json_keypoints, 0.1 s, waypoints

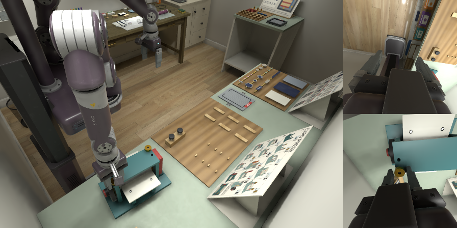R -61 -397 1007, -1 -2 -100, 100 -6 -1, 37. L 412 -42 1148, 0 0 -100, 0 -100 0, 94. Base. Camera -198 -769 1679, 53 49 -69, 71 -70 5
{"right": {"points": [-60.2, -394.4, 1126.8, -89.9, -395.4, 1007.1, -32.7, -398.6, 1006.6]}, "left": {"points": [411.9, -42.1, 1267.6, 411.8, -98.8, 1147.5, 411.8, 15.1, 1147.7]}, "base": [0.0, 0.0, 0.000]}

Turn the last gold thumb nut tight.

{"right": {"points": [-60.1, -394.2, 1126.7, -85.6, -412.3, 1007.3, -37.0, -381.0, 1006.2]}, "left": {"points": [412.0, -42.6, 1267.6, 411.9, -99.4, 1147.6, 411.9, 14.6, 1147.7]}, "base": [0.1, 0.0, 0.000]}
